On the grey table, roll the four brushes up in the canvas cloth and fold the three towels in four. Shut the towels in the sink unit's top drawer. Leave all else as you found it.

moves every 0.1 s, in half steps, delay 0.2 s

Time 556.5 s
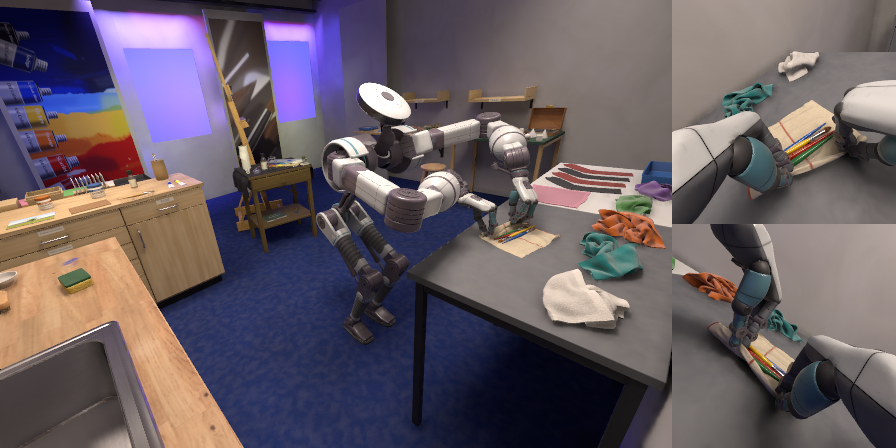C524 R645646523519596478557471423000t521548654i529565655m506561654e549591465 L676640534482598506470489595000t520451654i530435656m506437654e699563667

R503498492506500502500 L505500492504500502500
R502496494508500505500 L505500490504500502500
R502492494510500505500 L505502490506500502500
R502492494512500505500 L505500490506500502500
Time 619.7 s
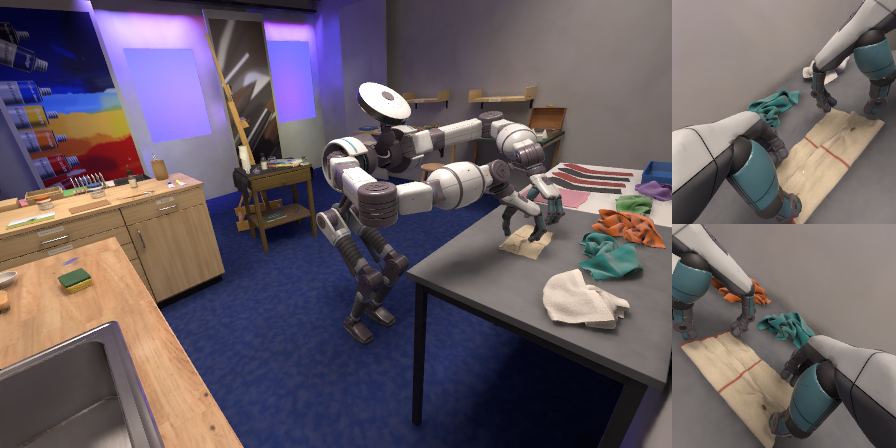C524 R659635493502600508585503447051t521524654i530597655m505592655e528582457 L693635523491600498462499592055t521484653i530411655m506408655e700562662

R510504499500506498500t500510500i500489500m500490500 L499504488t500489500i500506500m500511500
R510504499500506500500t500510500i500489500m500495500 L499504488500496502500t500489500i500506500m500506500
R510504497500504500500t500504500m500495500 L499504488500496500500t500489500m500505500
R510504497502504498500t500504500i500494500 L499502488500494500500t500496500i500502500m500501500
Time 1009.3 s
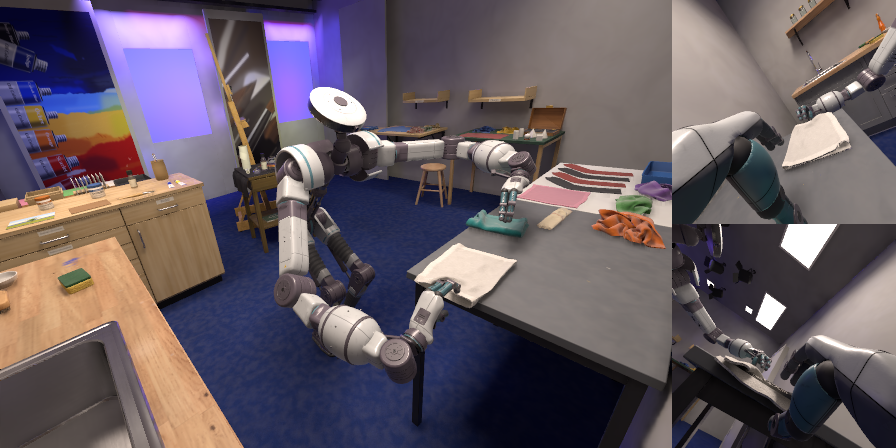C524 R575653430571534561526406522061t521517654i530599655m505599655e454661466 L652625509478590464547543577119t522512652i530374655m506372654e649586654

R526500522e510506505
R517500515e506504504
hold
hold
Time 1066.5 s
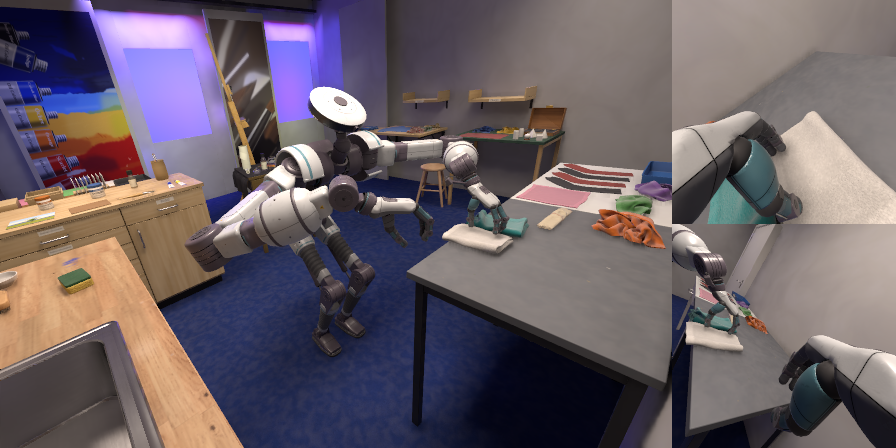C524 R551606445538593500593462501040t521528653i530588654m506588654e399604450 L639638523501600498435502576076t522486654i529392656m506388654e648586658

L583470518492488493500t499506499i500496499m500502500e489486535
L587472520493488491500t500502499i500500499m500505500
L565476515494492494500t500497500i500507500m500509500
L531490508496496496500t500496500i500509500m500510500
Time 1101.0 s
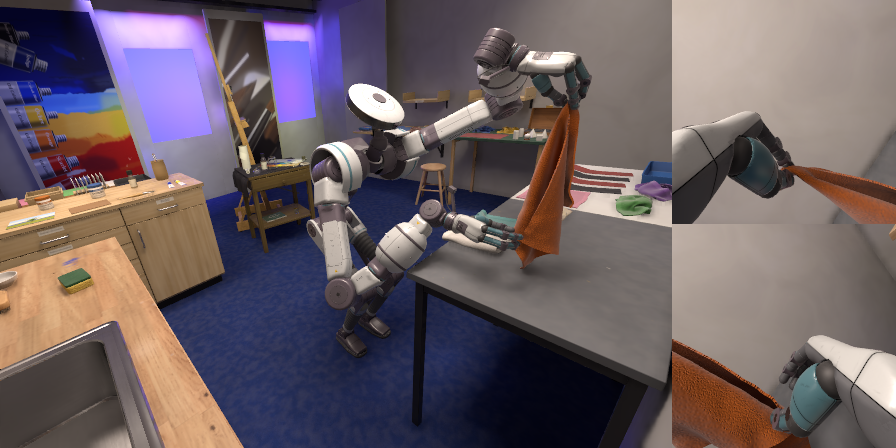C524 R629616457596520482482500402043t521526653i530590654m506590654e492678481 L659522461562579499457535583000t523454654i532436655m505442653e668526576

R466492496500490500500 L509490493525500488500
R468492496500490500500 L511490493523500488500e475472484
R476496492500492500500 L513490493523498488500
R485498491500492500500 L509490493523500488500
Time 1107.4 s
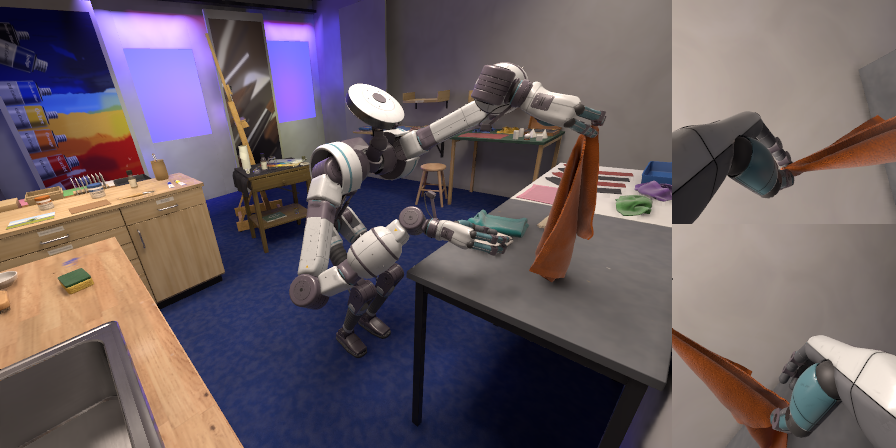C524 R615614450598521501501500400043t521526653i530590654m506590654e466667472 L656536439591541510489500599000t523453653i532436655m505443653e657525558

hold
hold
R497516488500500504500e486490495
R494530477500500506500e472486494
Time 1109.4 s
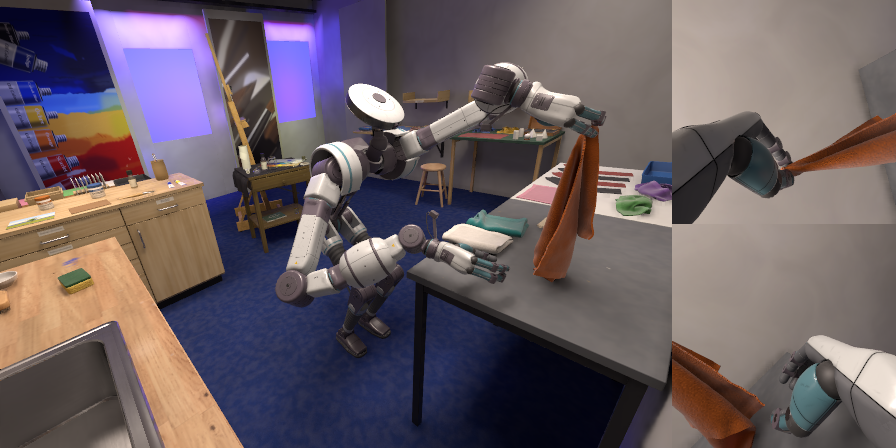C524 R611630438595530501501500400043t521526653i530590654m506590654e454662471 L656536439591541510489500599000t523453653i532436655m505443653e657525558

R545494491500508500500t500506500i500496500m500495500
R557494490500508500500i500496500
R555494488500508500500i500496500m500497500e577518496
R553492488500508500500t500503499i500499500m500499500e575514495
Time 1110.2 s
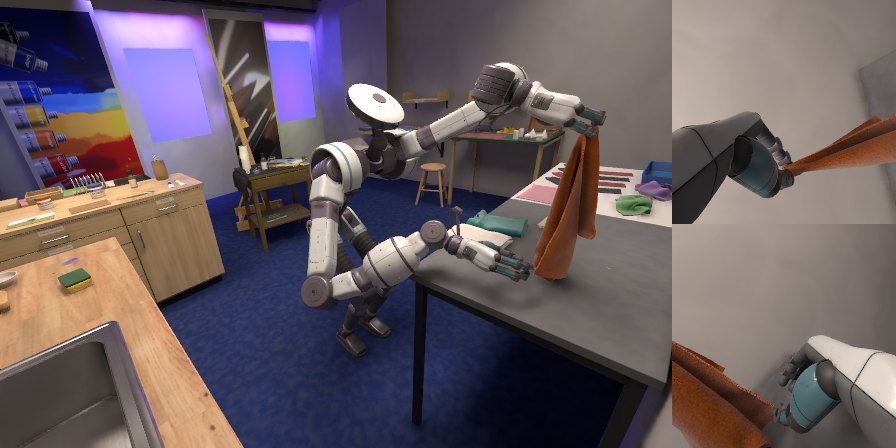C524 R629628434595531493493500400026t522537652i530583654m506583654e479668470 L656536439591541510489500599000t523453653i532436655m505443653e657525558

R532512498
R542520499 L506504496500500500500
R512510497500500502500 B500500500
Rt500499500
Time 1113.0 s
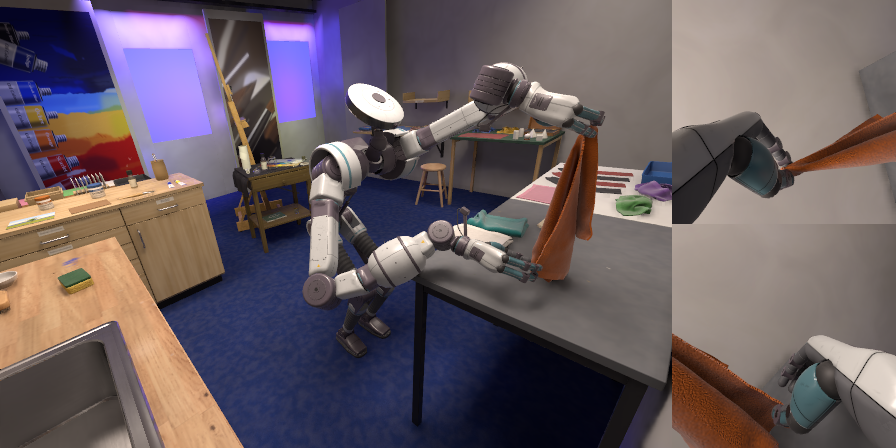C524 R632629432595531492491499400031t521532653i530583655m506583655e478663465 L655536438591541510489500599000t523453653i532436655m505443653e657525557

hold
hold
hold
hold
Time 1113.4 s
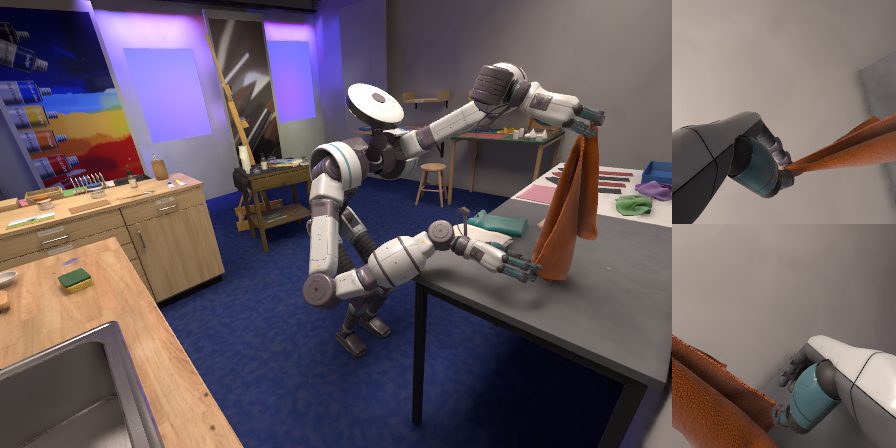C524 R632629432595531492491499400031t521532653i530583655m506583655e478663465 L655536438591541510489500599000t523453653i532436655m505443653e657525557

hold
hold
hold
hold
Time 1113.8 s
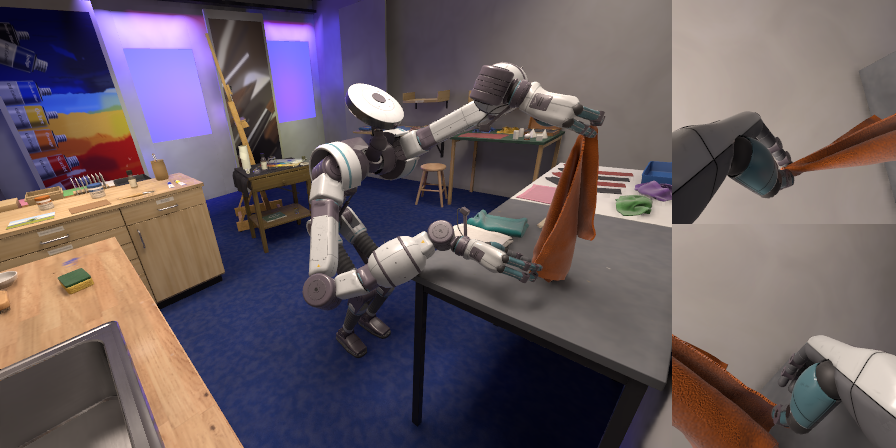C524 R632629432595531492491499400031t521532653i530583655m506583655e478663465 L655536438591541510489500599000t523453653i532436655m505443653e657525557

hold
hold
hold
hold
hold
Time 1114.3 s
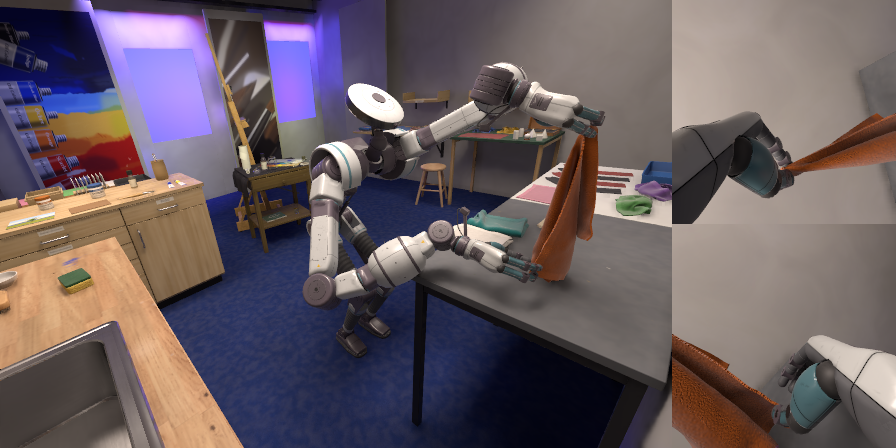C524 R632629432595531492491499400031t521532653i530583655m506583655e478663465 L655536438591541510489500599000t523453653i532436655m505443653e657525557

hold
hold
hold
hold
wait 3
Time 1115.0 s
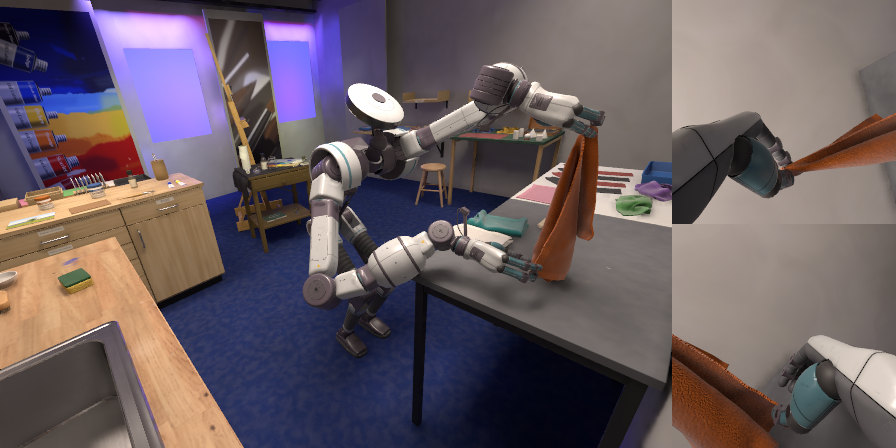C524 R632629432595531492491499400031t521532653i530583655m506583655e478663465 L655536438591541510489500599000t523453653i532436655m505443653e657525557

Re493480483
R502500502e485458463
Re479442452
Re479438452
Re481436455
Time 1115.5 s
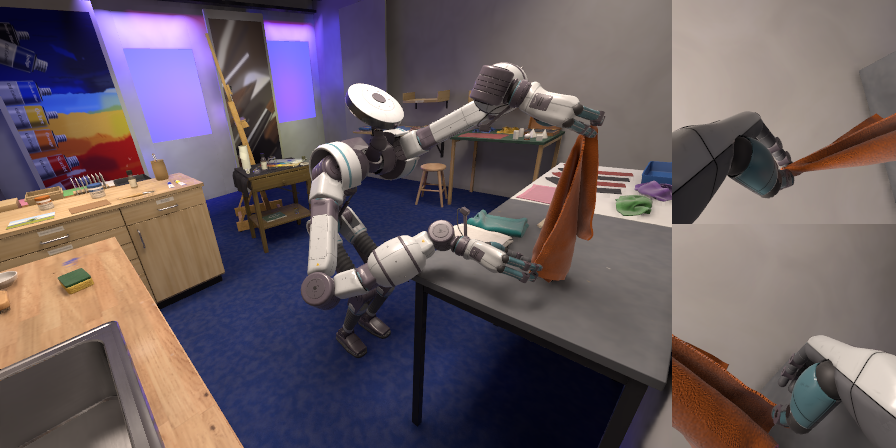C524 R632629433595530491491499400031t521532653i530583655m506583655e476656459 L655536438591541510489500599000t523453653i532436655m505443653e657525557

R500500502e485436457
Re487436459
Re489436463
R500502500e492438465
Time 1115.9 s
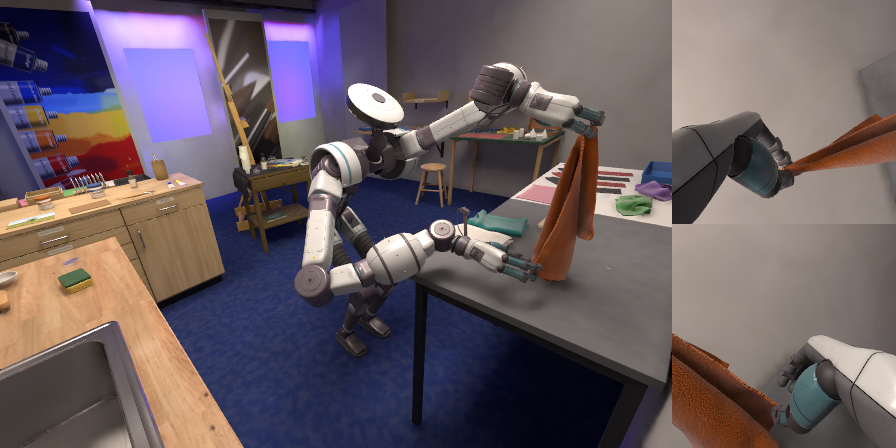C524 R632629432595530491491499400031t521532653i530583655m506583655e474647452 L655536438591541510489500599000t523453653i532436655m505443653e657525557

R502500500502498500500e494438468
Re496438470
R500498502e498438472
R500502502e500438474
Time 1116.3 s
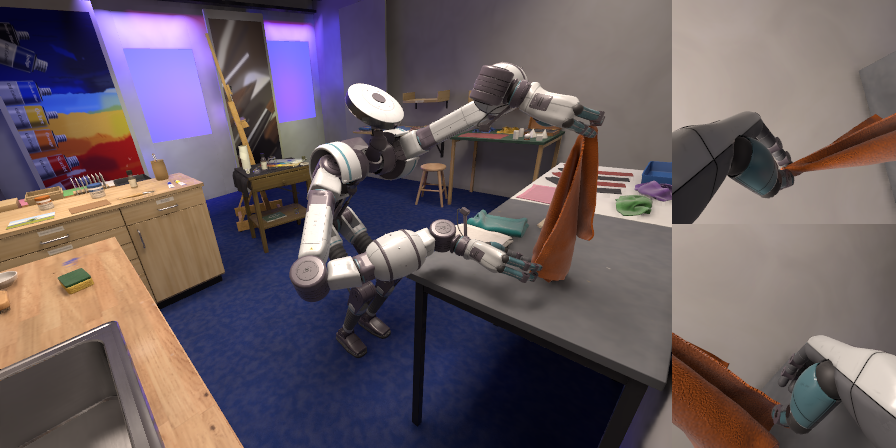C524 R632629432595530491491499400031t521532653i530583655m506583655e472634445 L655536438591541510489500599000t523453653i532436655m505443653e657525557

Re502440476
Re504440476
Re504440478
R500500502e505440480
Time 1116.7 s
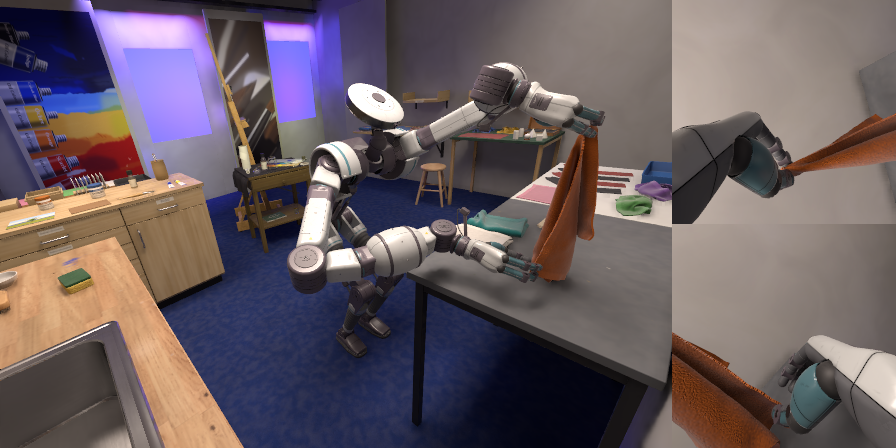C524 R632629432595530491491499400031t521532653i530583655m506583655e472619439 L655536438591541510489500599000t523453653i532436655m505443653e656525557

Re507440482
hold
Re502478494
hold
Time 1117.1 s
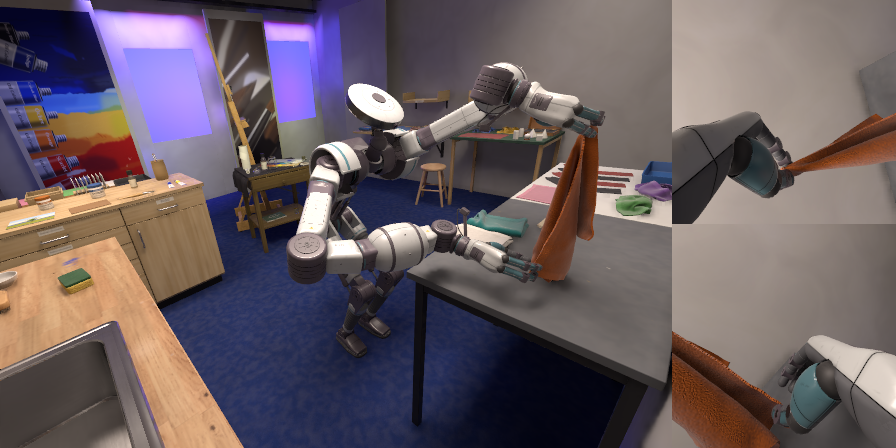C524 R632629432595529491491499400031t521532653i530583655m506583655e474608435 L655536438591541510489500599000t523453653i532436655m505443653e656525557

R500498498500500502500
R500502500
hold
hold
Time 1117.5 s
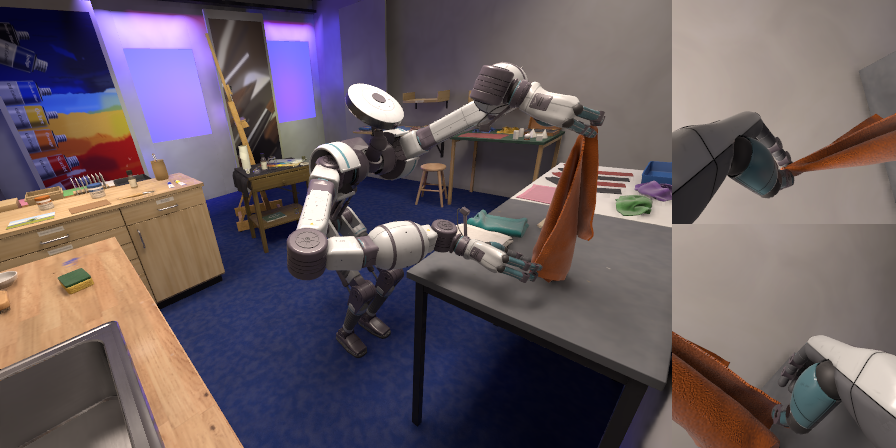C524 R632629432595530491491499400031t521532653i530583655m506583655e474607435 L655536438591541510489500599000t523453653i532436655m505443653e656525557

hold
R510504501502498504500t500499500i500502500m500502500e506506500
R520508503503496508500e514510501
R524512504503496510500t500499500e518510499
R524512504501496510500e518512499
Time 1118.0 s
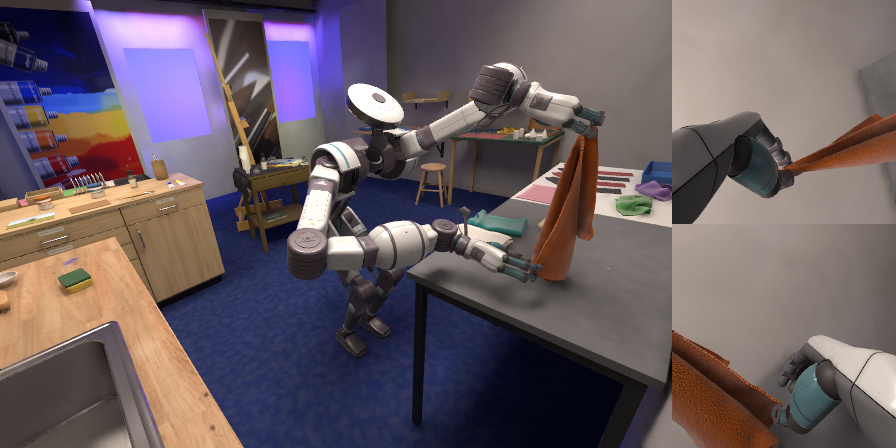C524 R632629432595531492491499400031t521532653i530584655m506584655e474607435 L655536438591541510489500599000t523453653i532436655m505443653e657525557

R526512500e522526504
R528506500e525542510
R530506500e525548512
R526506498e521544512
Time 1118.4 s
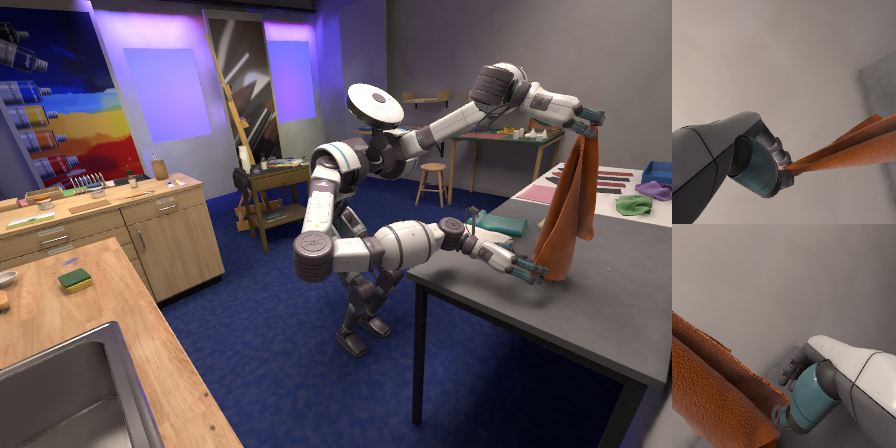C524 R638632433593538495494500400033t521531653i530585655m506585655e480613436 L655536438591541510489500599000t523453653i532436655m505443653e656525557

R518504499e515530509
R506502500
hold
hold
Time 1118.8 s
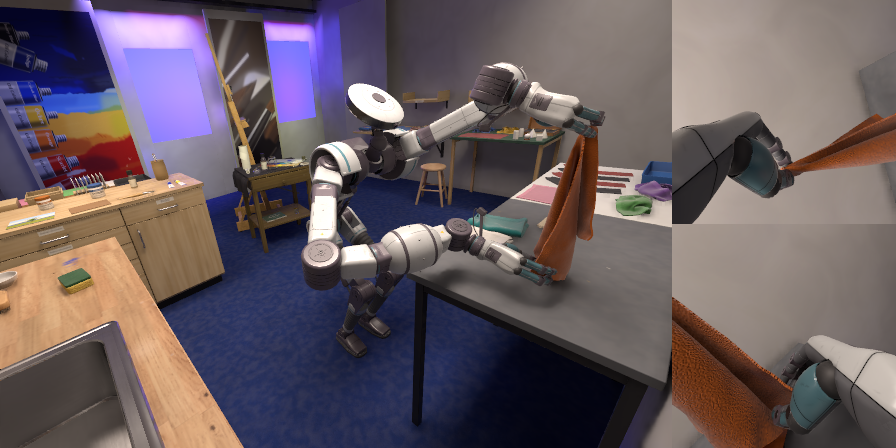C524 R643633433592538495495500400033t521531653i530585655m506585655e483619438 L655536438591541510489500599000t523453653i532436655m505443653e657525557

hold
hold
hold
R502500500
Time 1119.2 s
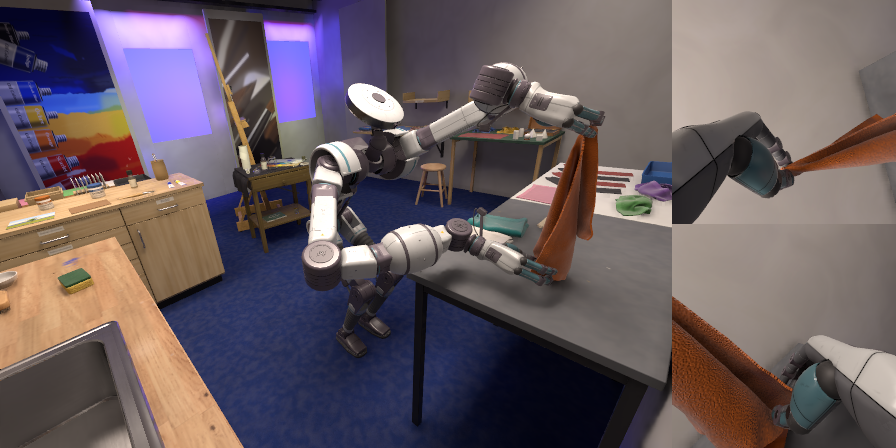C524 R643633433593538495494500400033t521531653i530585655m506585655e483619438 L655536438591541510489500599000t523453653i532436655m505443653e657525557

hold
hold
hold
hold
hold
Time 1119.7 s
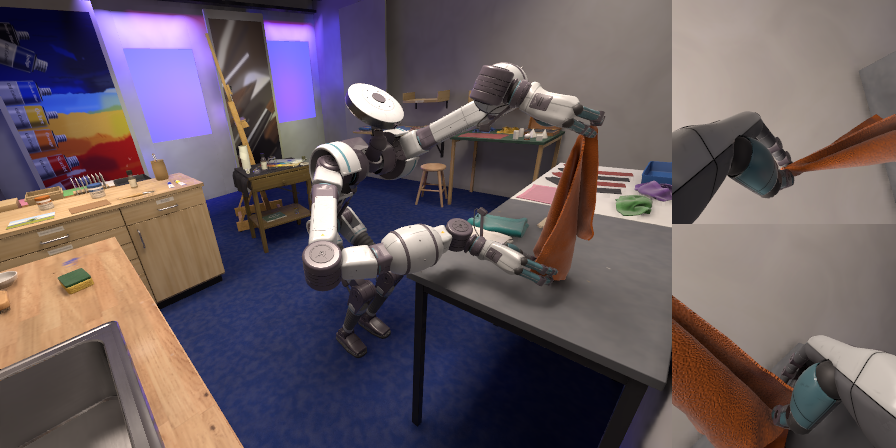C524 R643633433593538495494500400033t521531653i530585655m506585655e484619438 L655536438591541510489500599000t523453653i532436655m505443653e657525557

Rt500503500i500496500m500496500
Rt500505500i500494500m500494500
Ri500494500m500494500
Rt500504500i500494500m500494500
Rt500504500i500494499m500494499
Ri500494499m500494499
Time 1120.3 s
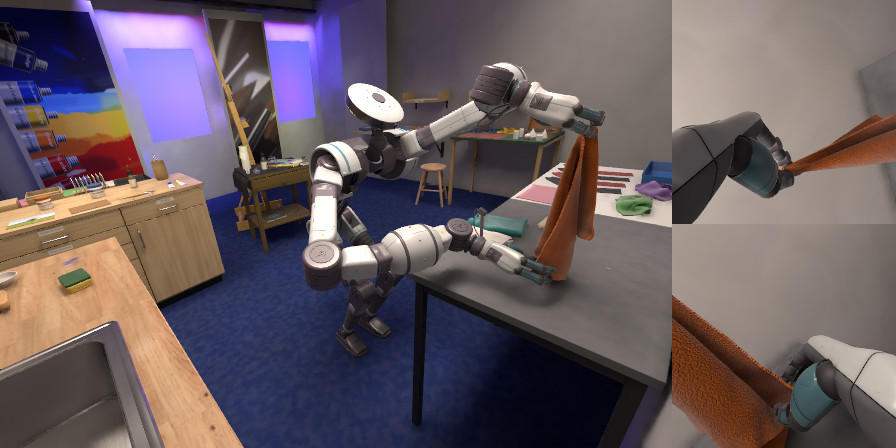C524 R643633433593538495494500400024t521535653i530580655m506580655e484619438 L655536438591541510489500599000t523453653i532436655m505443653e657525557

Rt500504500i500495500m500495500
Rt500504500i500496500m500496500
Rt500504500i500496500m500495500
Rt500504500i500495500m500495500
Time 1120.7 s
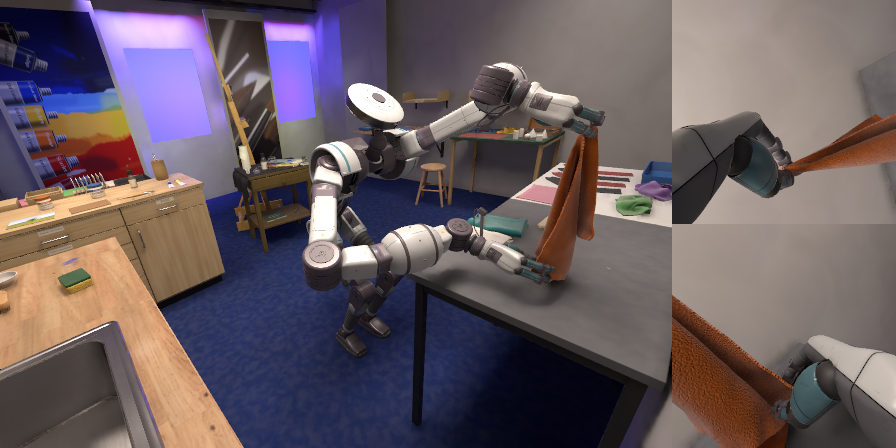C524 R643633433593538495494500400013t521540653i530573654m506573654e484619438 L655536438591541510489500599000t523453653i532436655m505443653e657525557

Rt500504500i500496500m500495500
Rt500504500i500495500m500495500
Rt500505500i500495500m500495500
Rt500505500i500494500m500495500
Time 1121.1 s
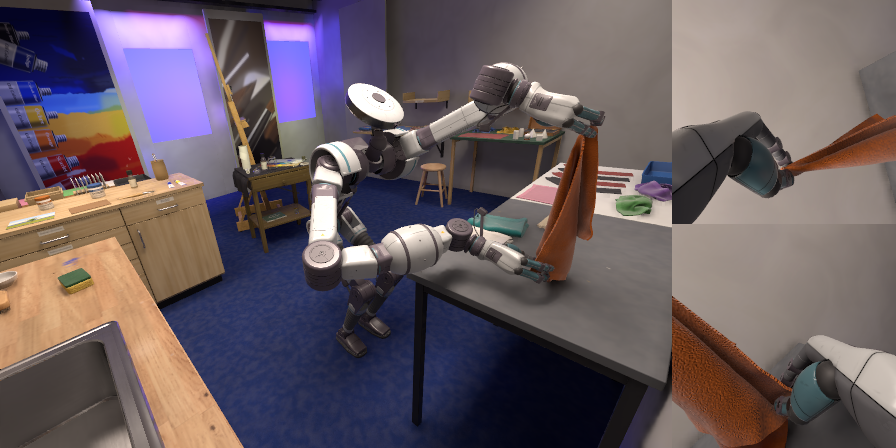C524 R643633433593538495494500400002t522545653i530567655m506567654e484619438 L655536438591541510489500599000t523453653i532436655m505443653e657525557

Rt500507500
Rt501512497i499491497m500496498
Rt502525492i499483494m501492496
Rt504535486i498477490m501488494
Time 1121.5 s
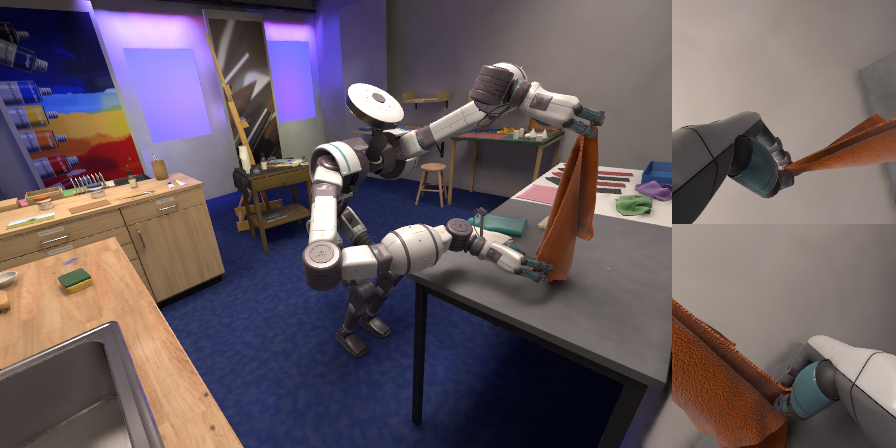C524 R643633433593538495494500400000t521545655i530565656m506563655e484619438 L655536438591541510489500599000t523453653i532436655m505443653e657525557

Rt504535485
hold
hold
hold
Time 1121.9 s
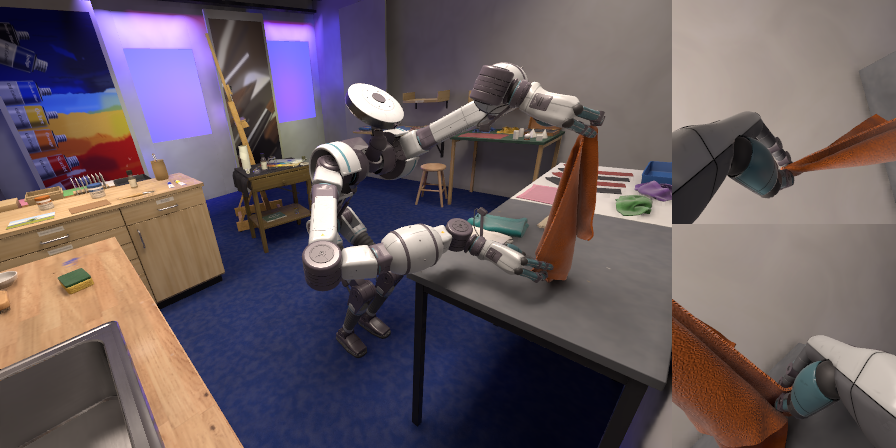C524 R643633433593538495494500400000t520547654i531562655m505560655e484619438 L655536438591541510489500599000t523453653i532436655m505443653e657525557

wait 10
R488498495498498504500 L504502506498500504500
R475496486496496506500 L507504513493498508500
R467494482493494508500 L509506519491496511500
R463492479493494508500e458470495 L509506521491496513500
R462488477493494510500e456466495 L511508521489496513500
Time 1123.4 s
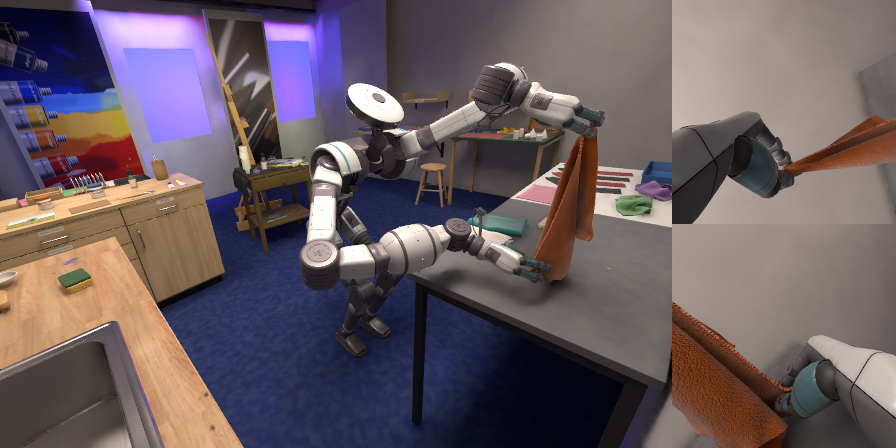C524 R640633431592540496496498400000t520547654i531562655m504560655e479617437 L656537439589544510488502599000t523453653i532436655m505443653e659526559

R460482475491494511500e452462495 L512510523489494513500
R458480475491492511500e450458496 L514510525489494515500
R456476475491492511500 L512510525487494515500
R456472475491492513500 L514510527487494515500
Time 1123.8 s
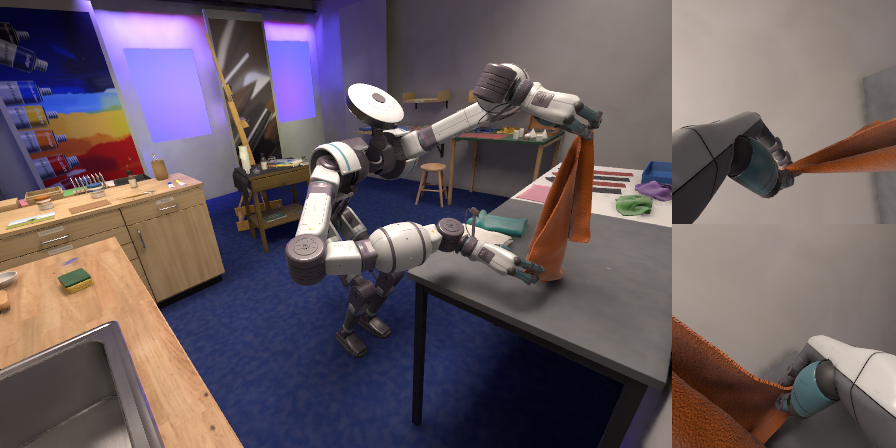C524 R632630427589546497501492400000t520547654i531562655m504560654e469609436 L658539444584553509484509598000t523453653i532436655m505443653e663529564

R458468475489492513500 L514510529487494517500
R458464475489490513500 L518512531485494519500
R458460477489490513500e452448505 L518514531485494519500e527520536
R458452477489490515500 L518512531485494519500e525516538
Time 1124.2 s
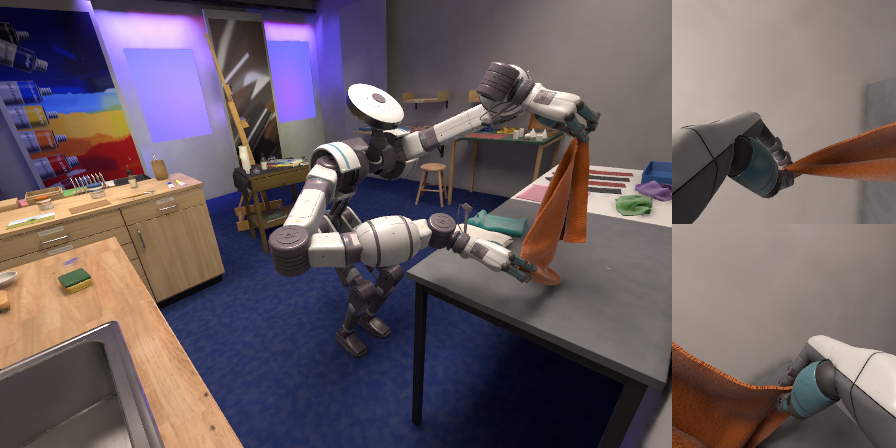C524 R623625422585553498506487401000t520547654i531562655m504560654e461603437 L660541449578562507480515597000t523453653i532436655m505443653e668532568

R459448479489490515500 L516512531485492519500
R461444481489490515500 L518514533485492519500
R465442483489490515500 L518514533485492519500
R469438484489490515500 L520514534484494521500
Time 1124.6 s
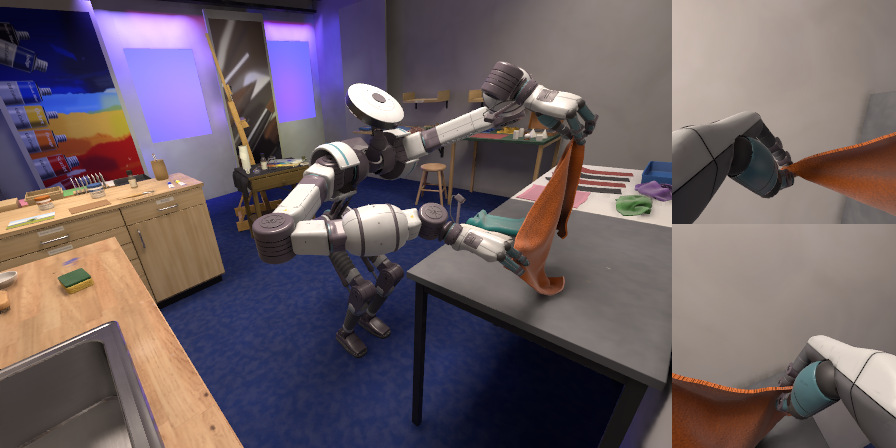C524 R613615417578562500516479404000t520547654i531562655m504560654e450591438 L663545456567574502471524593000t523453653i532436655m505443653e675538578

R471434486487492515500 L518514533484494521500
R473432490487492515500e477456506 L520514534485492519500
R476430494489490515500 L518514533485492519500
R480428495489490513500 L518512533483494519500
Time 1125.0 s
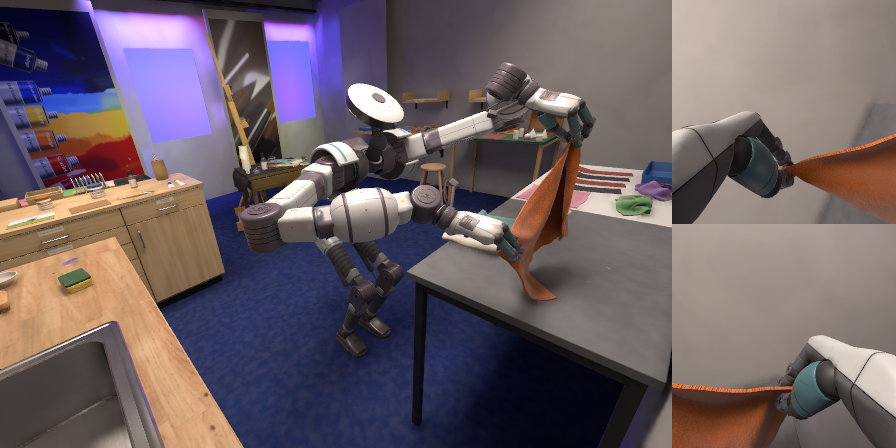C524 R606602414571571499525473407000t520547654i531562655m504560654e445582440 L667548463556583495463530588000t523453653i532436655m505443653e680545586

R484428497489490513500 L516514531485494519500e519526545
R488428499489492513500 L518514531485494519500e517522547
R492428501489492513500 L516514531487494517500
R496430506489492513500 L516512529487494517500
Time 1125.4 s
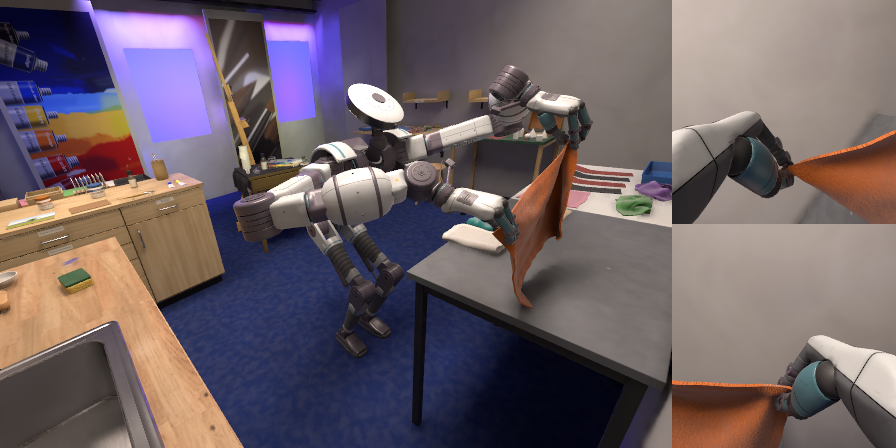C524 R602588413564577498535469411000t520547654i531562655m504560654e444575440 L670551469545588488455534583000t523453653i532436655m505443653e684551596

R497432508491492513500 L514514527487494517500
R501434508491494511500 L516512527487494515500
R503436510491494511500e518462497 L512512525489496513500
R505442512491494511500e520460497 L512510523489496513500
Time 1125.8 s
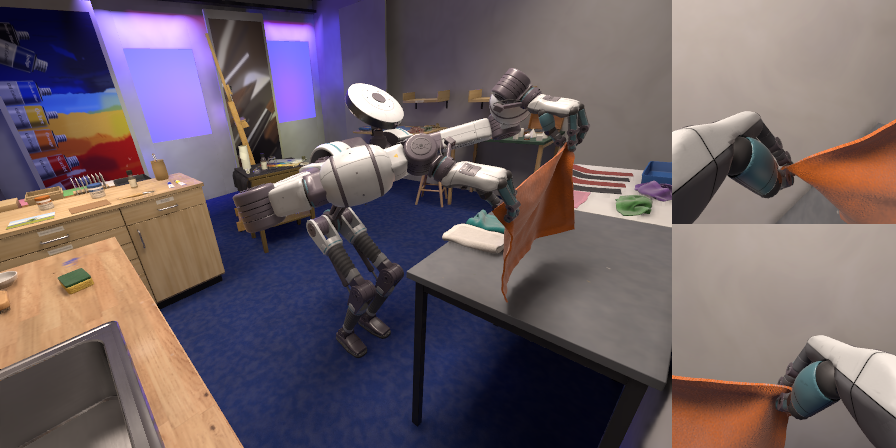C524 R601575414557582496542467415000t520547654i531562655m504560654e446570440 L672554474536591481448536577000t523453653i532436655m505443653e686555602

R505444510493494510500 L511510521491496513500
R505452510495494508500 L511510519491496511500
R505458508496496506500 L509506515491496509500
R504474506496498504500 L505504510
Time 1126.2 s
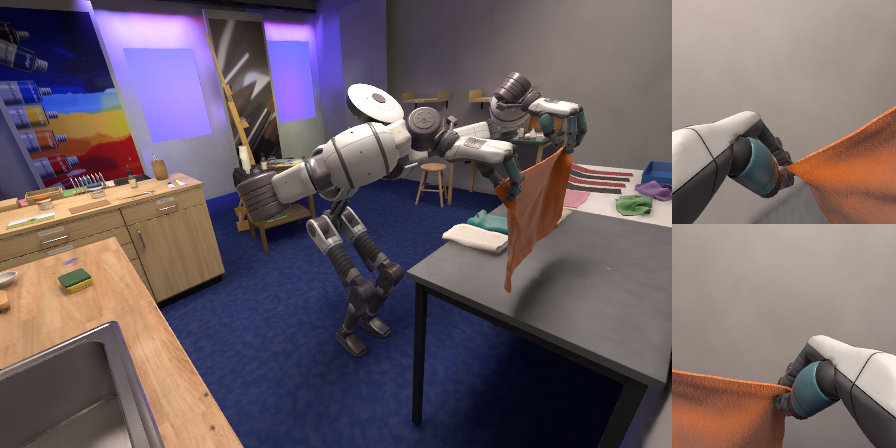C524 R601562416550586494549466420000t520547654i531562655m504560654e451562439 L674556479527593474442537572000t523453653i532436655m505443653e688561611

hold
hold
L498500498
hold
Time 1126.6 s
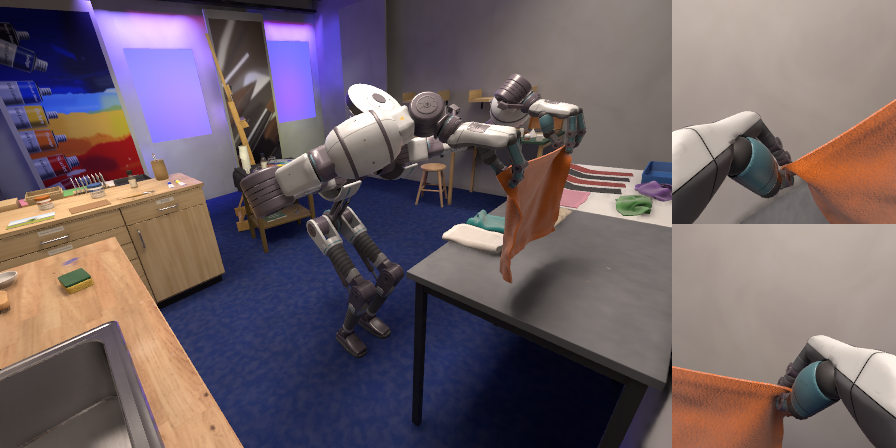C524 R602557418548587492551465421000t520547654i531562655m504560654e453560439 L675557481524593472440537570000t523453653i532436655m505443653e689562613

hold
L502500502
hold
L502500500
